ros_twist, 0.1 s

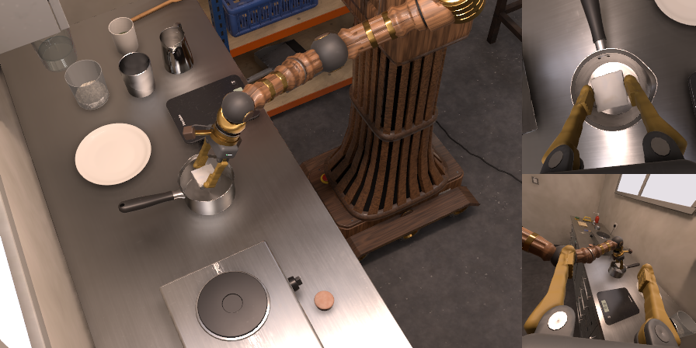R 373 -73 374, 42 90 -7, 91 -42 7, 100. L 713 248 89, 51 1 -86, 1 -100 -1, 49. Camera 899 1202 1444, -18 -54 -82, -90 42 -7

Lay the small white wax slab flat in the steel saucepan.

right_twist: {linear: {x: 0.000, y: 0.000, z: 0.000}, angular: {x: 0.00, y: 0.00, z: 0.00}}
right_gripper: {position: 0.100}
left_twist: {linear: {x: 0.012, y: -0.002, z: -0.119}, angular: {x: -0.01, y: 0.02, z: -0.03}}
left_gripper: {position: 0.042}
